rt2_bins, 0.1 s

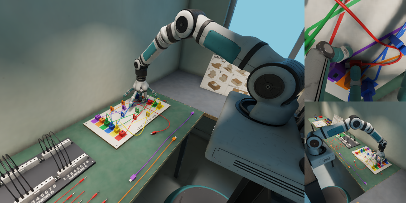R 668 -216 798, -3 3 -100, 95 -31 -4, 89, tips 0 -20 146, 111 -36 129, 69 94 130, -11 16 147, -110 -36 130. Base. Camera 162 532 1367, 41 -74 -54, -85 -52 7

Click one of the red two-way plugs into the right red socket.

0 126 130 128 128 128 128 115 128 128 128 128 128 128 128 128 128 128 127 127 128 128 128 128 128 128
